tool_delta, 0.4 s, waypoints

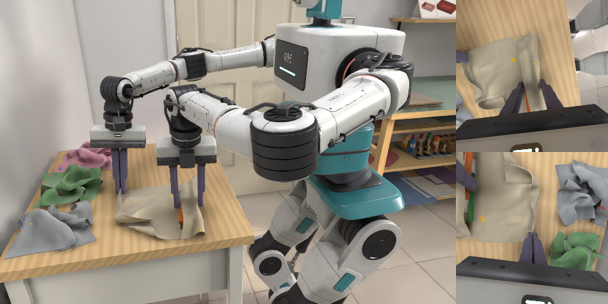R -280 451 759, -6 99 -12, -98 -8 -17, 2. L -94 441 686, -3 99 10, 99 1 14, 46. Base. Camera 1270, 0 41 91, 100 0 0

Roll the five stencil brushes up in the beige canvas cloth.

R500500501500500500503 L500503499500500501497 B500500500
